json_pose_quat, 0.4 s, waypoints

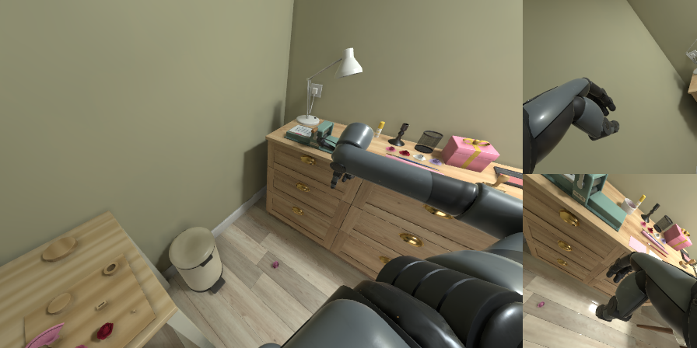R 370 -558 879, 0 15 -99, 21 -97 -14, 60, tips 17 9 123, 27 85 125, 6 85 125, -13 40 67. L 457 125 1385, 53 -24 -82, -74 35 -58, 19, tips 17 -29 123, 25 -65 124, 6 -65 124, -13 -40 67. Base. Head -34 39. Camera 122 -48 1303, 65 -44 -62, -56 -83 0
{"right": {"position": [0.370, -0.558, 0.879], "rotation": [0.073, -0.991, -0.107, -0.008], "gripper": 0.060, "thumb": [0.017, 0.009, 0.123], "index": [0.027, 0.085, 0.125], "middle": [0.006, 0.085, 0.125], "ring": [-0.013, 0.040, 0.067]}, "left": {"position": [0.457, 0.125, 1.385], "rotation": [0.166, -0.509, 0.805, -0.254], "gripper": 0.019, "thumb": [0.017, -0.029, 0.123], "index": [0.025, -0.065, 0.124], "middle": [0.006, -0.065, 0.124], "ring": [-0.013, -0.040, 0.067]}, "base": [0.000, 0.000, 0.000], "head": [-0.592, 0.673]}

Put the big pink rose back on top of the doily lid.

{"right": {"position": [0.369, -0.558, 0.880], "rotation": [0.073, -0.991, -0.107, -0.009], "thumb": [0.017, 0.008, 0.123], "ring": [-0.013, 0.040, 0.066]}, "base": [0.000, 0.000, 0.154]}
